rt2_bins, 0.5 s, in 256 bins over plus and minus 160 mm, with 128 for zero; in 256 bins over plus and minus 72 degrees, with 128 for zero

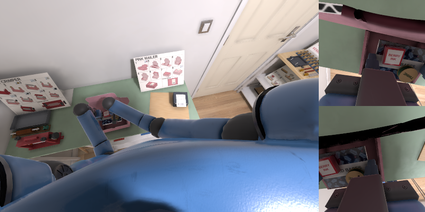R 453 198 896, 12 -1 -99, 4 -100 2, 0. L 446 354 899, 12 2 -99, 5 -100 -2, 0. Base. Camera 91 -14 1668, 42 -10 -90, -22 -97 0

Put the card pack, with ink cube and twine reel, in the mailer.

0 128 128 86 128 128 128 255 128 128 86 128 128 128 254 128 128 128
